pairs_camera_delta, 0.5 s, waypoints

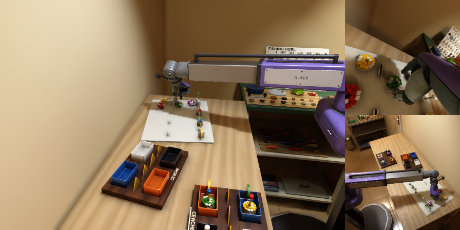R 35 -87 1359, -1 89 46, 50 -40 77, 22, tips 15 19 122, 15 78 123, 7 34 83, -8 30 75, -18 31 67. Base. Camera 599, 1 -89 -46

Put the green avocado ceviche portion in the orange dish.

position x=+0 y=+0 z=-1 rotation rx=-0.2 ry=-0.1 rz=+0.0 grip=+3 thumb thumb_x=+0 thumb_y=-3 thumb_z=+0 index index_x=+0 index_y=+4 index_z=+0 middle middle_x=+0 middle_y=+2 middle_z=+3 ring ring_x=+0 ring_y=+1 ring_z=+2 little little_x=+0 little_y=+1 little_z=+4 | base forward=+0 left=+0 turn_left=+0.0
